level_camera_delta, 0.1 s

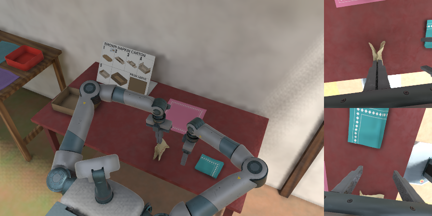R 157 1263 903, -10 99 4, -42 0 -91, 88. L 10 1220 974, 3 100 -1, 91 -3 -41, 2. Base. Camera 2158, 1 70 71, 100 -2 0

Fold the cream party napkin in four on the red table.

R500500500500500500500 L490508505496500491499
